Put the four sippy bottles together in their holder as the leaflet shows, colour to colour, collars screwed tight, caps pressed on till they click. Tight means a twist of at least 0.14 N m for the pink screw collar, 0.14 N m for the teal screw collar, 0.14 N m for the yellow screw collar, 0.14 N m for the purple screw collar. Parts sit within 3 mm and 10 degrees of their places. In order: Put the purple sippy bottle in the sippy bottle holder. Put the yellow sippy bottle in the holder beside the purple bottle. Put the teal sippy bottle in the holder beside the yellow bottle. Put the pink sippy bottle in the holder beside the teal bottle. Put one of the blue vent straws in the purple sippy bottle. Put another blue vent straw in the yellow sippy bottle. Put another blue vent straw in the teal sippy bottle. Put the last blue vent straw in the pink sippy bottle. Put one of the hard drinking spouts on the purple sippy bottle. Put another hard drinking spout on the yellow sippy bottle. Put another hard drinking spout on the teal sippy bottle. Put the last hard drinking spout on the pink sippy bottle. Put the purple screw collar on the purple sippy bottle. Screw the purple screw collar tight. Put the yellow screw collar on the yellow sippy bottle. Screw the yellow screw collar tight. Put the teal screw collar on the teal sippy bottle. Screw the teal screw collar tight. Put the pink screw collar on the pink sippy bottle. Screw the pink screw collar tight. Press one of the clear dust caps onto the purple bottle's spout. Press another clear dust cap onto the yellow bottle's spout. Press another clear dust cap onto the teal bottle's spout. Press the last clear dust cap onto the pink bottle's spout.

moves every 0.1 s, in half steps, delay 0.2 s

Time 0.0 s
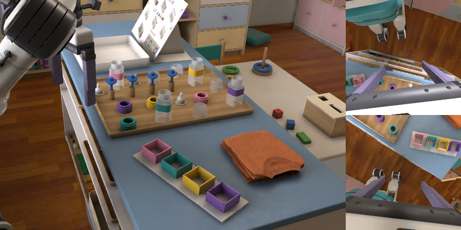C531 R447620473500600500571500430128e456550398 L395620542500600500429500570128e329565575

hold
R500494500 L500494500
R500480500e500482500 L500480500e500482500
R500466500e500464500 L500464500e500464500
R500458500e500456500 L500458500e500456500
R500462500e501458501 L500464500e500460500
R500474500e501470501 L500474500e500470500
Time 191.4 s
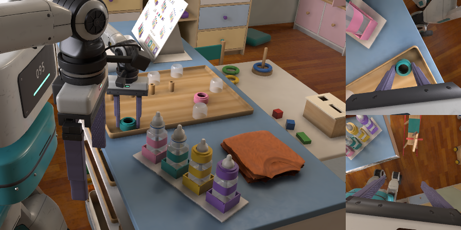C531 R473610387500600500494500400128e422540332 L474685538500600500400500501054e418595583

L501416499
L504406496500498503500
L508400491500496503500
L510400485500492500500
L516404479500488500500
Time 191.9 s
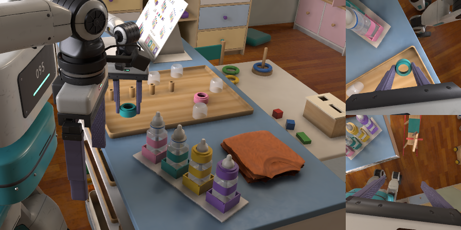C531 R473610387500600500494500400128e422540332 L475666538500600500400500500054e416594583

L522410469500484503500
L534426455500476503500e590494489
Re500496500 L543448442500468500500e598486483
L547474435500466500500e596482476
L550492432500466500500e593486470
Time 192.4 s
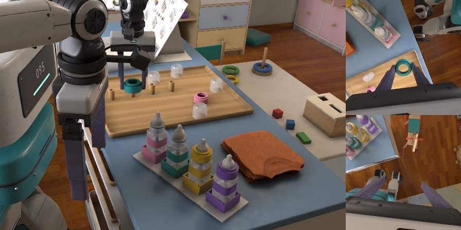C531 R473610387500600500494500400128e422540332 L481642529500600500401500483054e434592581

L551502428499464499500e593494462
L554506425499464499500e589496456
L556506422499466499500e586490448
L556508422500468497500e580494446
L551506430500472497500e569498446
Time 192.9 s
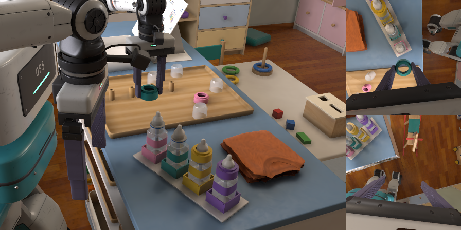C531 R473610387500600500494500400128e422540332 L495641510499600500412499452054e460589570

L542506444499478499500e552494453
L524506467499488499500
hold
hold
hold
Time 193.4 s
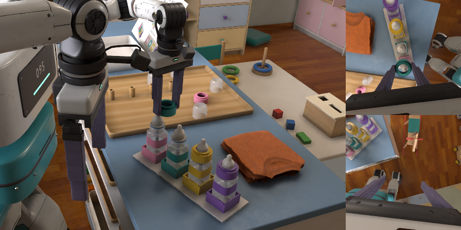C531 R473610387500600500494500400128e422540332 L505643495499600501423500436054e471589561

hold
hold
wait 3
L517502481
L533504460
L541514451
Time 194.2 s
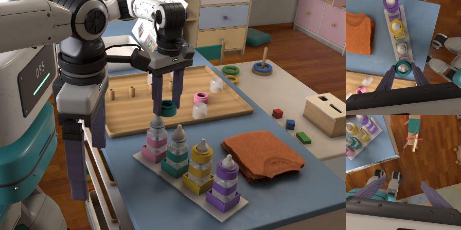C531 R473610387500600500494500400128e422540332 L505643495500600500423500436054e472589559

L540524452
L525534469
L512542487
L503542497
L500536500
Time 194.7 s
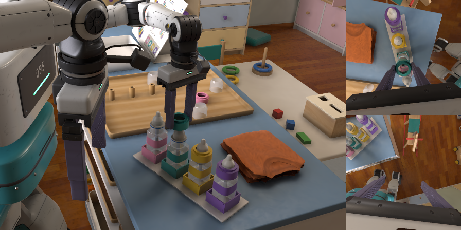C531 R473610387500600500494500400128e422540332 L514648485499600501423500436054e480590550

L500530500
L500522500
hold
L500502500
hold
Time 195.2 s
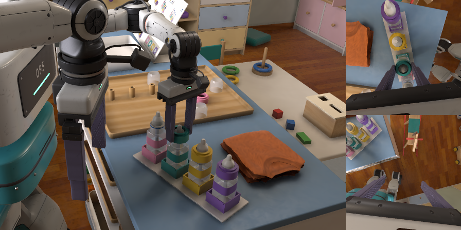C531 R473610387500600500494500400128e422540332 L514657484500600500423500436054e480594551

hold
L500506500
L500512500500506500500
L499510501500542500500
L499504501500582500500
L500502500500600500500
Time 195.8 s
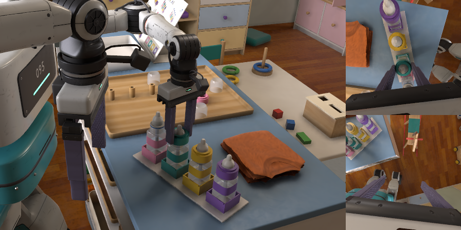C531 R473610387500600500494500400128e422540332 L514658484500600500422500437054e480595551

L500502500500604500500
L500502500500604500500e500496500
L500502500500604500500
L500502500501604501500
L500502500501604501500
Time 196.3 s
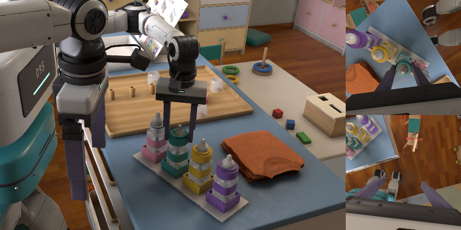C531 R473610387500600500494500400128e422540332 L514659484500600500402500521054e480595551

L500502500500606500500
L500502500500606500500
L500502500500604500500
L500502500500604500500e501494499
L500502500500604500500
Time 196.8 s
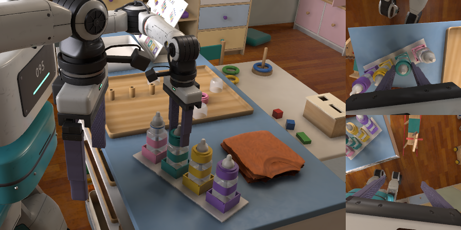C531 R473610387500600500494500400128e422540332 L514659484500600500463500593054e480596551

L500502500500604500500
L500502500500604500500
L500502500501598499500
L500502500501560499500
L500502500500522500500
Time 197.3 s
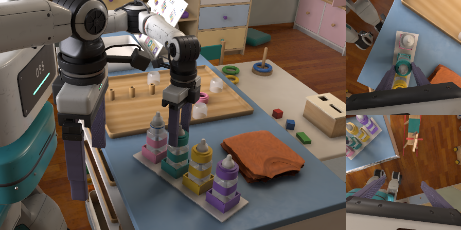C531 R473610387500600500494500400128e422540332 L514659484500600500557500582054e480596551

hold
hold
L501502501500498500511
hold
hold
L500502500
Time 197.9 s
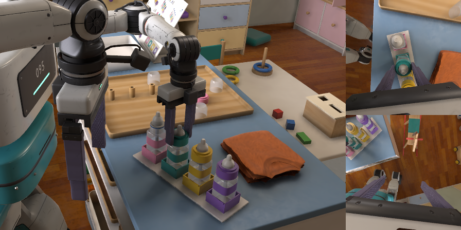C531 R473610387500600500494500400128e422540332 L514659484500600500577500564054e480596551

L500500500500492500500
L500500500500456500500
L500500500500418500500
L500498500500402500500
L500498500500398500500e501492499
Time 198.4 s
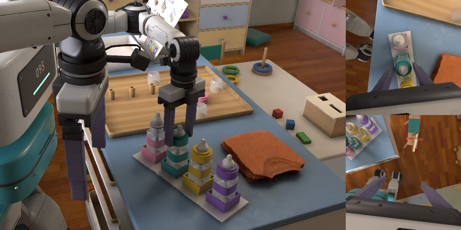C531 R473610387500600500494500400128e422540332 L514659484500600500567500574065e480596551

L500500500500396500500
L500500500500396500500
L500500500500398500500
L500500500500398500500
L500500500500398500500
